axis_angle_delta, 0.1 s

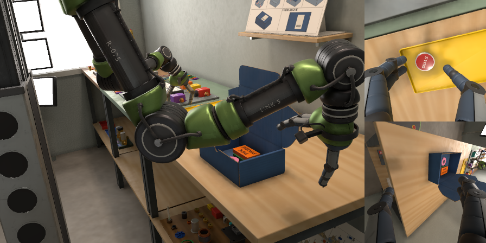R 495 -329 968, 0 69 -72, -16 71 68, 126, tips 0 -75 146, 12 74 147, -12 74 147. L 501 573 858, 0 9 -100, 97 -23 -2, 74, tips 0 46 146, 12 -45 147, -12 -46 147. Base. Camera 42 -903 1301, 28 90 -33, 94 -32 -9

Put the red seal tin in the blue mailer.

right position: 0.0 0.0 0.0; rotation: 1.00 0.04 0.00 0.1; thumb: 0.0 0.0 -0.1; index: 0.0 0.1 0.0; middle: 0.0 0.0 0.0
left position: -0.1 -0.2 -1.6; gripper: 6.5; thumb: 0.0 -0.5 0.0; index: 0.0 0.5 0.0; middle: 0.0 0.4 0.0
base: 0.0 0.0 0.0
